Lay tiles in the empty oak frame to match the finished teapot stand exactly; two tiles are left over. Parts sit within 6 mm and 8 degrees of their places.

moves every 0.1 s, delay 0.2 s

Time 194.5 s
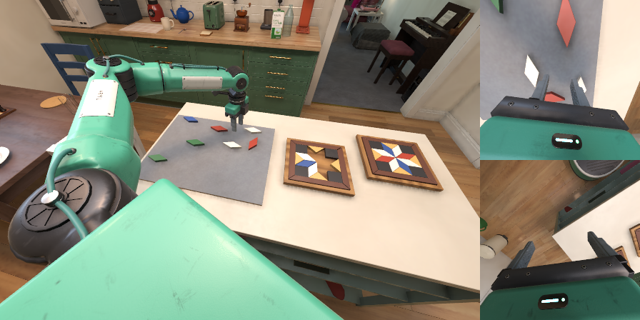C549 R653571239499600501421499562110e627510149 L496631409500600500553499585044e417557364 E538549

L466506517501505500500
L474508513501505501500
L483509507500504501500
L490508504500503500500
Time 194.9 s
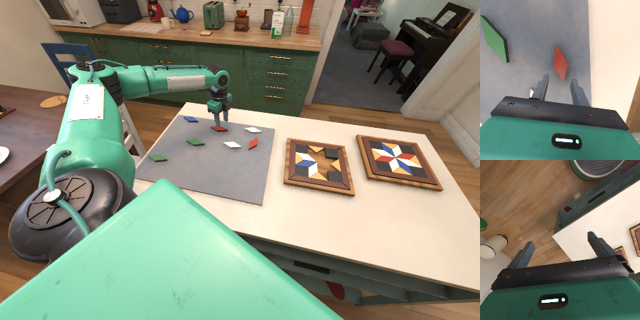C549 R653571239499600501421499562110e627510149 L481632417501600500560499580044e408558360 E538549

L495504501
hold
hold
hold
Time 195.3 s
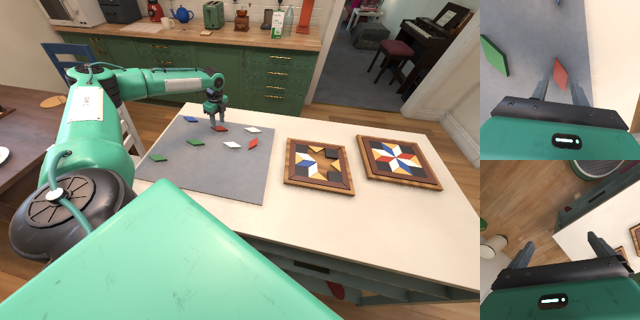C549 R653571239499600500421499562110e627510149 L476636420500600500564500577044e407560360 E538549

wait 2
L501499499
hold
L501499499
L500499499
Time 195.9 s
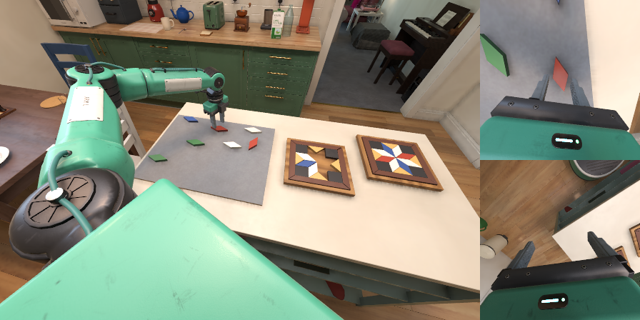C549 R653571239499600500421499562110e627510149 L476636420500600500564500577044e407560360 E538549

hold
L499500499
L499505499
L499511499500499500500e505500503
L500512499
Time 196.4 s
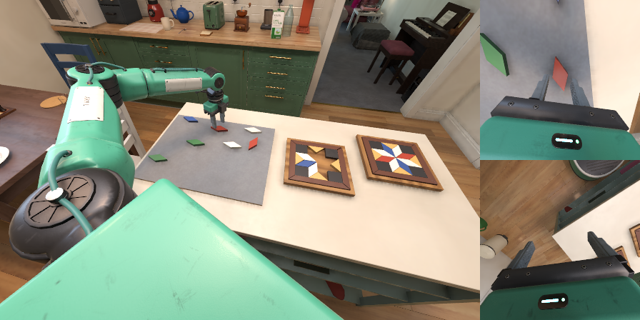C549 R653571239499600500421499562110e627510149 L476636420500600500564500577044e407560360 E538549

L500509499
L499506499
hold
L500500499
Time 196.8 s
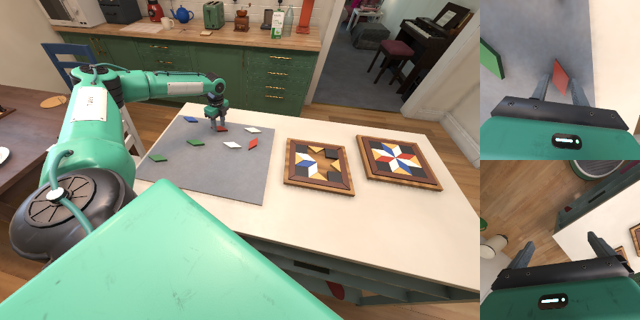C549 R653571239499600501421499562110e627510149 L476641420500600500563500578044e408560360 E538549

L500499499500500500460
L500499499500500500460
L500499499500500500466
hold
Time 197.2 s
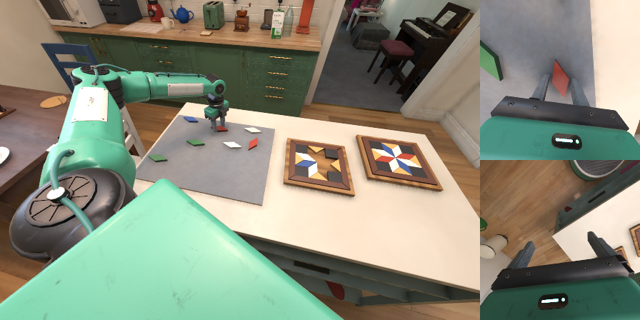C549 R653571239499600501421499562110e627510149 L476642420500600500563500578034e408561360 E538549

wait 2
L499490499
L501481498500501500500
L509475495500505500500
L518474491500509500500
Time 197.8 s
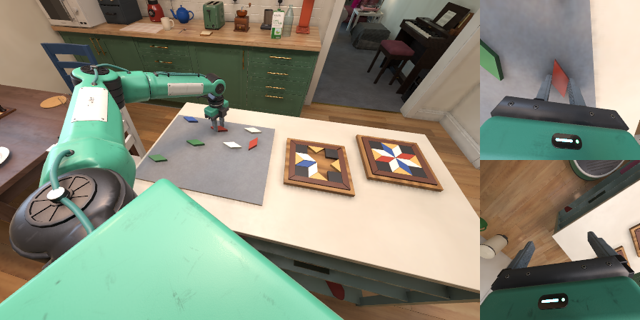C549 R653571239499600500421499562110e627510149 L476641420500600500563500578033e408560360 E538549

L529479487500511500500
L537486484500512500500e520495509
L543492481500513500500e525495511
L546496479500513500500e529497512
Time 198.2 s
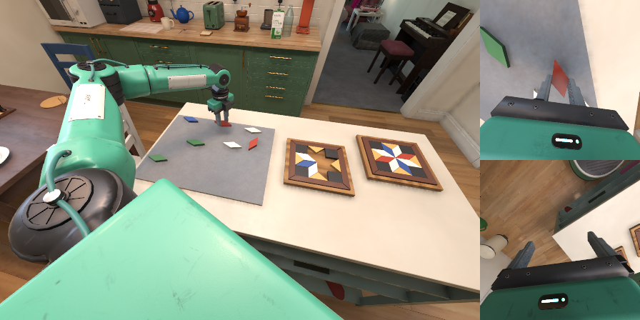C549 R653571239499600500421499562110e627510149 L484631416500600500571500570033e410558361 E538549

L547497479500513500500e532499512
L547498479500513500500e533500511
L547499479500513499500e534501510
L546499479500513499500e536499509
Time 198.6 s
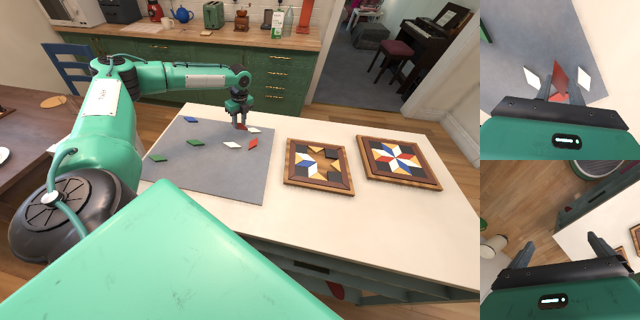C549 R653571239499600500421499562110e627510149 L503629408500600500584500555033e421556366 E538549

L546499479500513500500
L546499479500513500500
L546499480500513499500
L546499480500513499500e541501503
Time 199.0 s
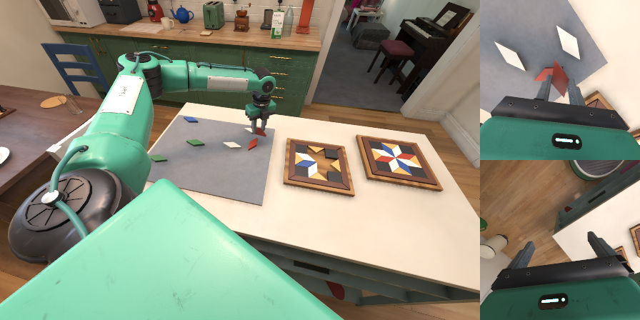C549 R653571239499600500421499562110e627510149 L524629398500600500593500537033e437556370 E538549

L546499479500513500500e543499501
L546499479501513500500e545502500
L546500480501513500500e545504497
L546500480500513499500e545504496
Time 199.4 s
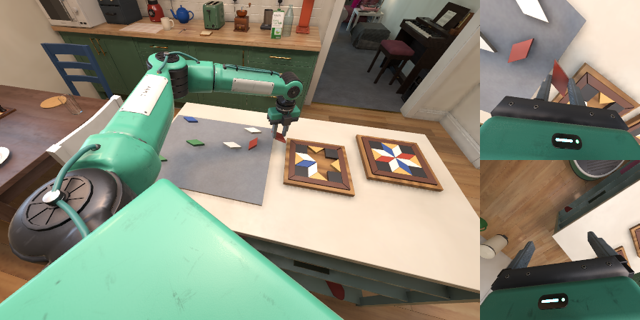C549 R653571239499600500421499562110e627510149 L545629389500600500599500517033e454556371 E538549

L543503480500513499500e544505494
L538505482500513499500e540506492
L531508486500513500500e533507491
L524511489500513500500
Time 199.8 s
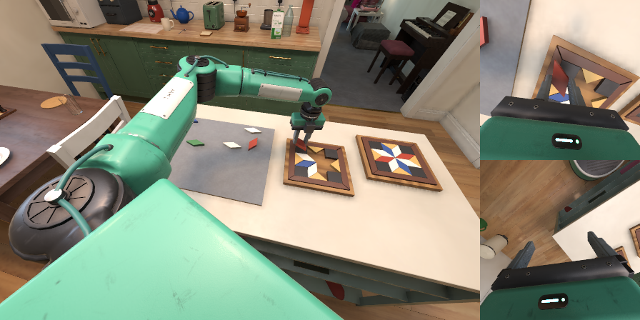C549 R653571239499600501421499562110e626510149 L565630381500600500600500497033e473558369 E538549

L516512492501510499500
L508511495500506499500
L502505499
hold
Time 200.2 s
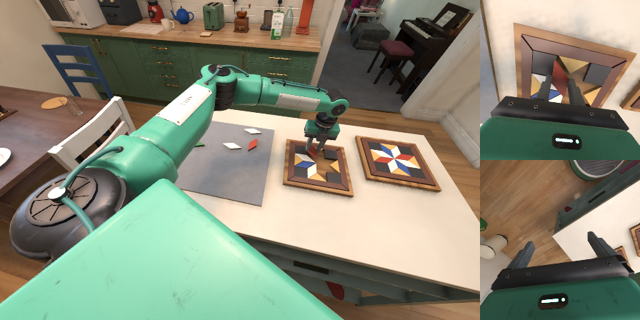C549 R653573239499600501421499562110e627511149 L576636375500600500598500479033e485563366 E538549

hold
hold
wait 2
L497499500
hold
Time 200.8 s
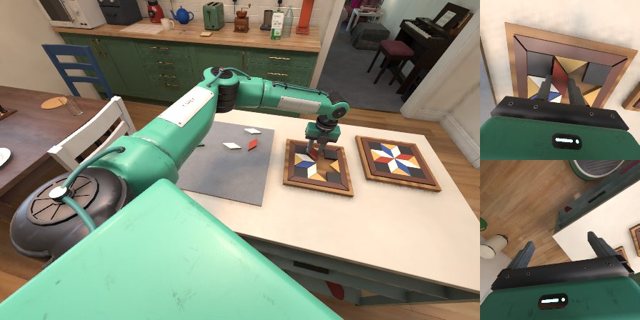C549 R653572239499600501421499562110e627511149 L577638375500600500597500477033e485564366 E538549

hold
hold
L499500499
L499501499
L499503499
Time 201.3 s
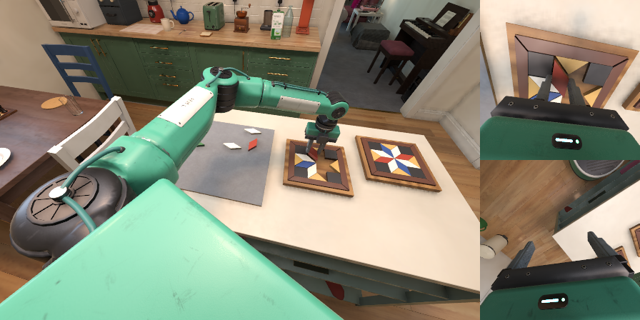C549 R653572239499600501421499562110e627511149 L577638375500600500597500477033e485564366 E538549

L498504499
L498504500
L499504500
L499504499
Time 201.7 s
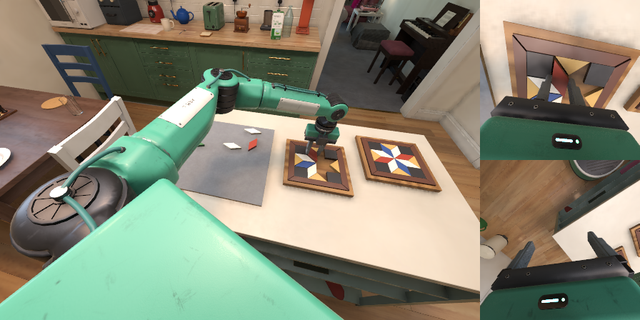C549 R653572239499600501421499562110e627511149 L577639375500600500597500477033e485565366 E538549

hold
hold
hold
L498498502
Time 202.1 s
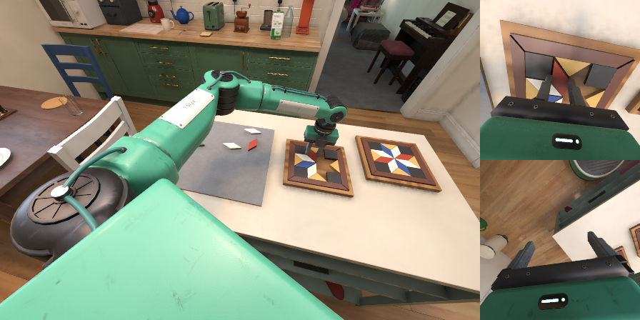C549 R653572239499600501421499562110e627511149 L577641375500600500597500477033e485566365 E538549

L497499503
L497499502
L498499501501500500510
L499499500501500500507
hold
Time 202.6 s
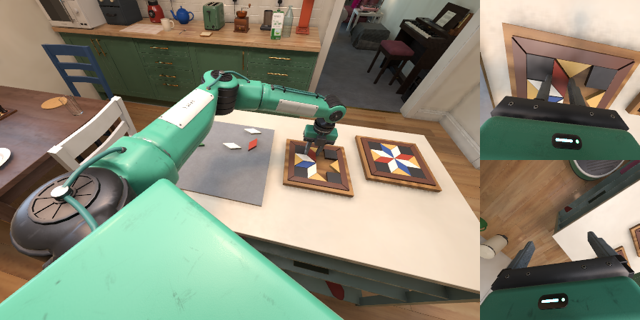C549 R653572239499600501421499562110e627511149 L576641376500600500597500477033e485566366 E538549

hold
hold
hold
hold
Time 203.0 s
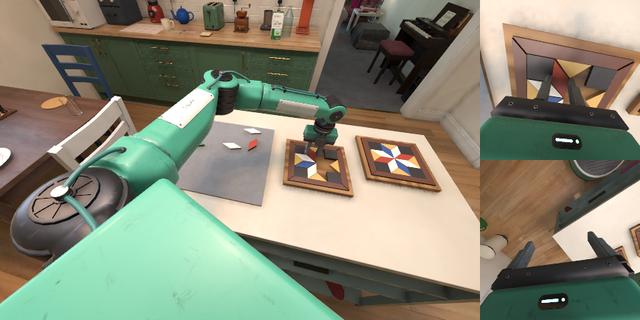C549 R653572239499600501421499562110e627511149 L576641376500600501597500477038e485566366 E538549

hold
L498493500
L497487500500500500504
L490482502
L480481504
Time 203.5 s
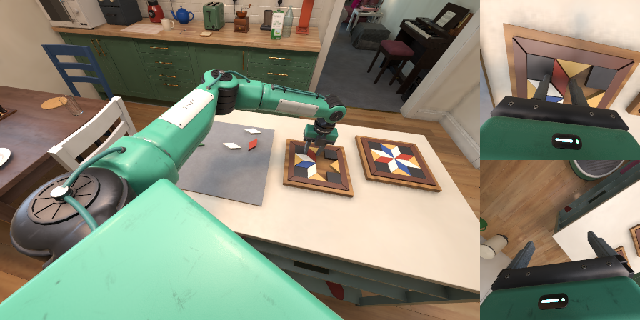C549 R653572239499600501421499562110e627510149 L576640376500600501597500477040e485565366 E538549

L468485509500499500500e470489508
L460490511499498500500
L455495512499498500500
L453497512
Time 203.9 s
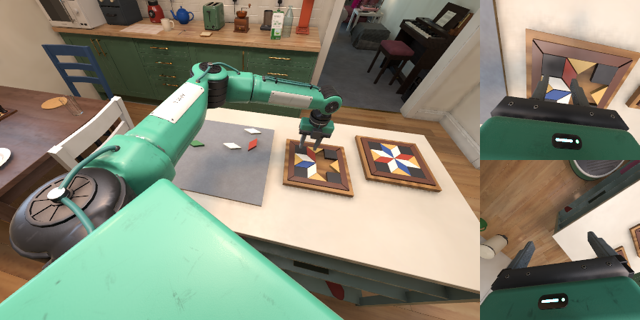C549 R653572239499600501421499562110e627511149 L568633378500600501597500478044e476561368 E538549

L452498513500499500500e457496504
L452499512500498500500
L451500512
L451501513500499500500
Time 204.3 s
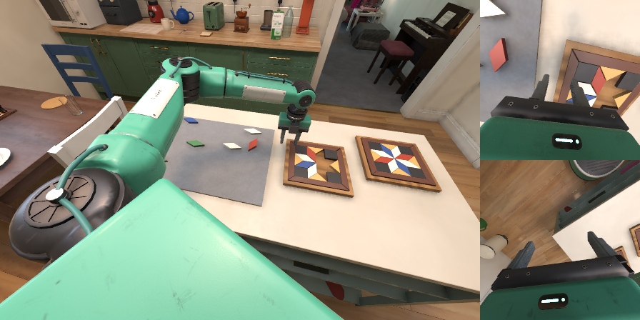C549 R653572239499600501421499562110e627511149 L549632384501600501598500480044e457559371 E538549

L454503512500499500500
L458505510500499500500e467499495
L466507508500498501500
L473508507
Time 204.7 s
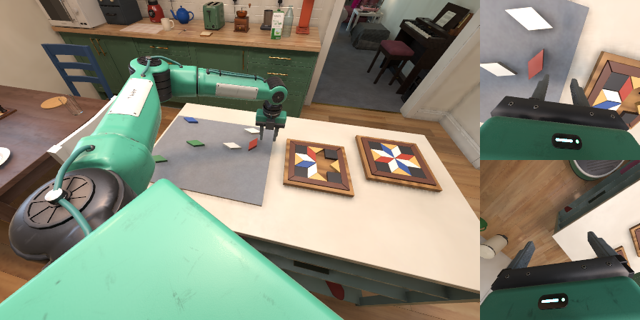C549 R653572239499600501421499562110e627510149 L528632390501600501598499482044e438559370 E538549

L482509504
L490507502500499500500
L495504501
L498501500
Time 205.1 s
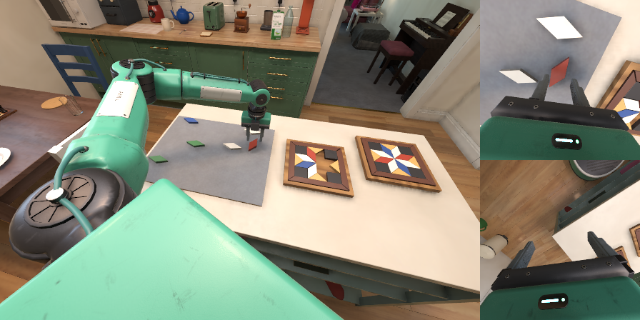C549 R653572239499600501421499562110e627511149 L517636393500600501599500484044e428560368 E538549

hold
hold
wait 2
Re499503502 L500505499
L500511499
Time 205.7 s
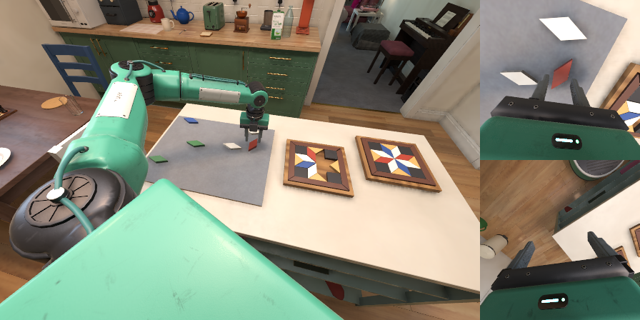C549 R653572239499600501421499562110e627511149 L516638393500600501599500485044e428561368 E538549

L500513500
L500509500
L499506499
L499502499
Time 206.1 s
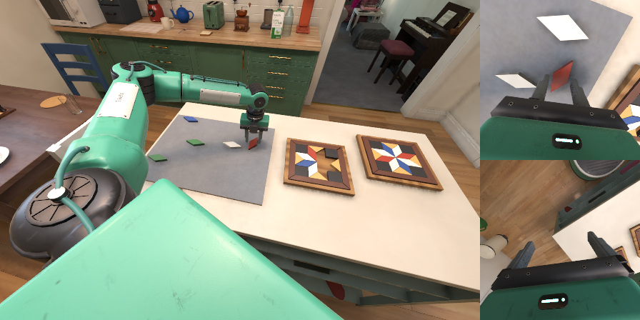C549 R653571239499600500421499562110e627510149 L516640393500600501599500485044e428561368 E538549

hold
L499500500500500500460
L499499500500500500460
L499499499500500500460
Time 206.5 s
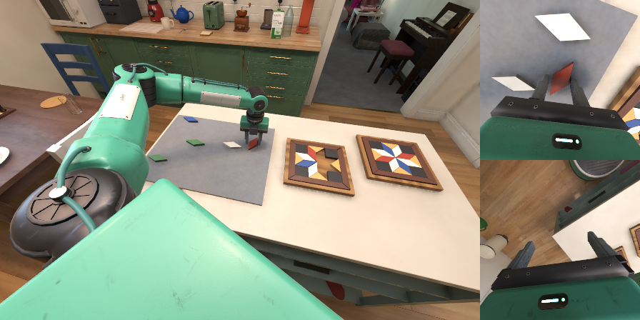C549 R653571239499600501421499562110e627510149 L516642393500600501599500485044e429562368 E538549

L499499499500500500490
L499499499500500500490
L500499499500500500490
hold
L499499500
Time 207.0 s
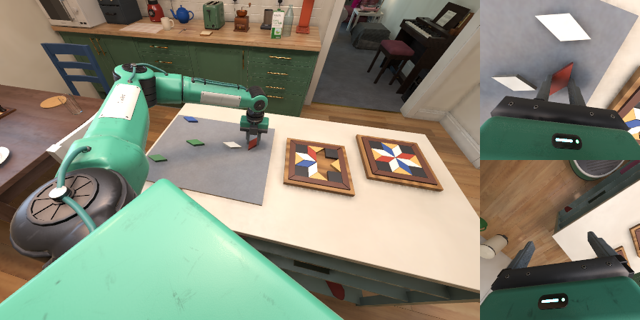C549 R653571239499600501421499562110e627510149 L516642393500600501599500484033e429562368 E538549

hold
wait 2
L499490499
L501481498500499499500
L508475494500496499500
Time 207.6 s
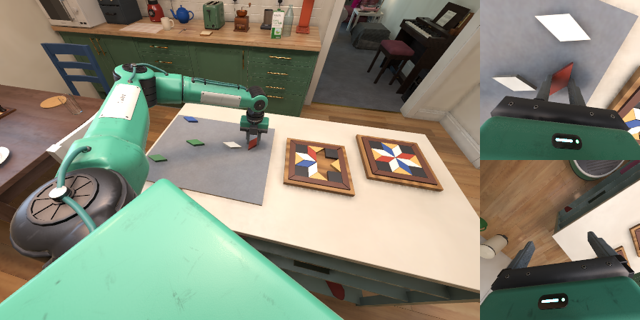C549 R653571239499600501421499562110e627510149 L516642393500600501599500484033e429562368 E538549

L516474489500493500500
L527480483500490501500e523491506
L535487478500489500500e530493506
L540493475500489500500e536497506
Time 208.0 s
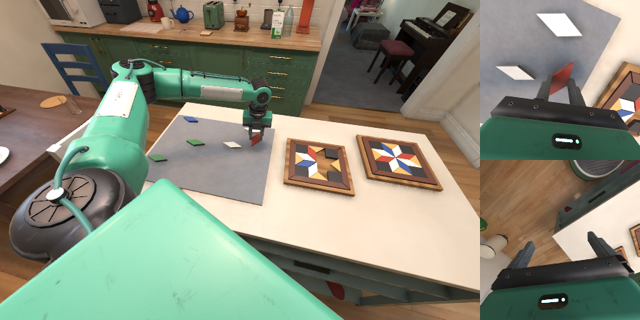C549 R653571239499600501421499562110e627510149 L520633391501600501600499490033e430560368 E538549

L542496473500489500500e540499505
L543497472500489500500
L542498473500489500500
L543499473500489500500
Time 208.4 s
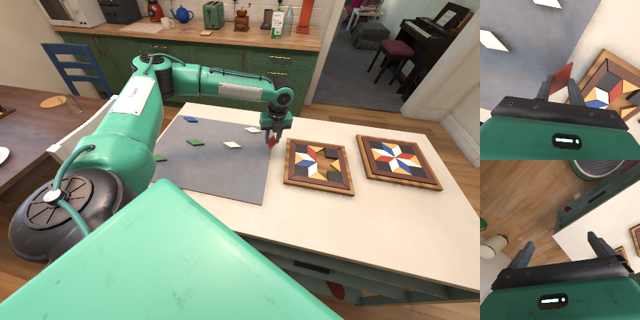C549 R653571239499600500421499562110e627510149 L534629382500600501600500505033e444557371 E538549

L543499473500489499500e545501498
L543500473500488499500e545500495
L542501473500488499500e545502493
L539503474500489500500
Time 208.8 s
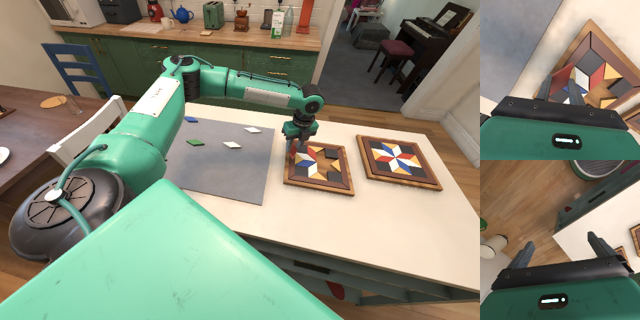C549 R653571239499600500421499562110e627510149 L555629369500600501597500524033e463558371 E538549

L535505477500489500500
L529508481500489499500
L522511485500489499500
L513512491500492500500
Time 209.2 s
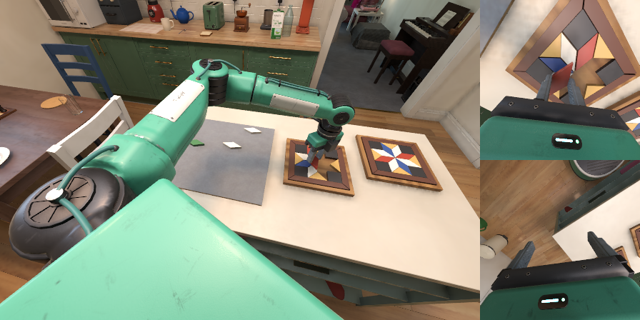C549 R653571239499600501421499562110e626510149 L573631358499600500591501541033e481560367 E538549

L507511494501495500500
L503505497
hold
hold
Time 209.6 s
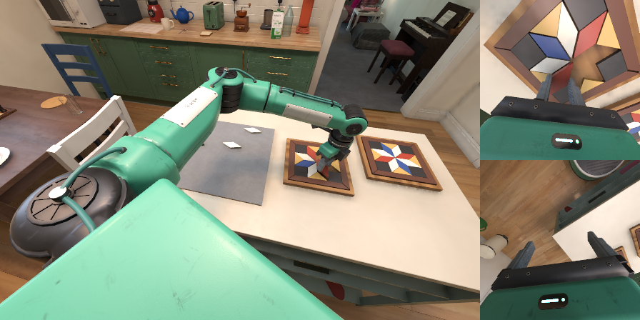C549 R653571239499600501421499562110e626510149 L580636353499600501585500552033e489564364 E538549

L498499500
hold
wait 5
L499501500
L499503501
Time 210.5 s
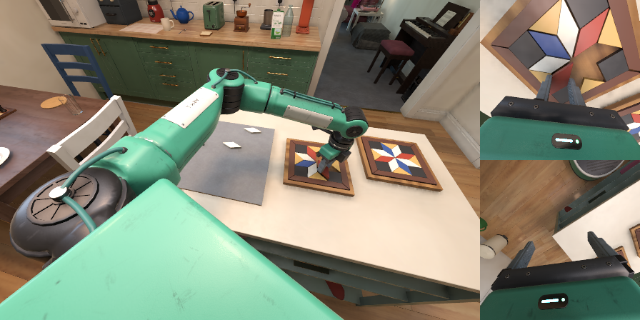C549 R653571239499600501421499562110e626510149 L581637353499600501585500552033e489564364 E538549

L498504500
L498504500
L499504500e502501499
L499504500e502500499
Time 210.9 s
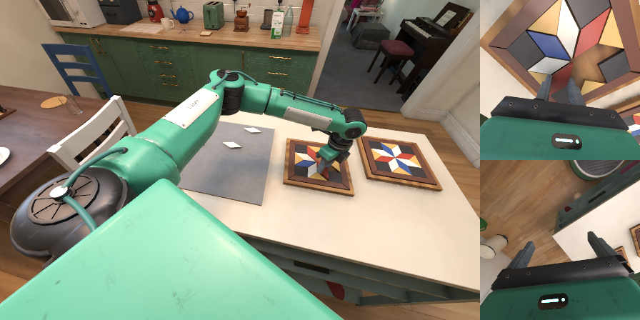C549 R653571239499600501421499562110e626510149 L580638353499600501585500552033e489565364 E538549

hold
hold
hold
L498499498
L498499496
